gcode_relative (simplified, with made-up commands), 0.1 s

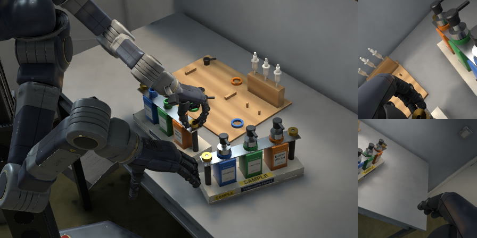R 271 -522 384, 0 0 -100, 98 20 0, 96, tips 15 -12 123, 21 106 124, 4 106 125, -13 107 122, -28 104 102. L 421 -67 146, 0 0 -100, -98 -20 0, 23, tips 15 -26 125, 24 -63 126, 6 -65 126, -9 -40 66, -21 -40 59. Base. Camera 212 -1287 1160, 11 77 -63, 98 -19 -7

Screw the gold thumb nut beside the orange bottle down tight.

T2 G91 G1 X0.7 Y0.3 Z-0.2 A-0.3 B-0.1 C-11.8 S5.8
T2 M100 (thumb) 0.3 -7.2 -3.0
T2 M100 (index) -0.2 3.2 -1.9
T2 M100 (middle) 0.0 3.4 -1.5
T2 M100 (ring) 0.0 0.1 -2.2
T2 M100 (little) 0.0 0.0 -2.0
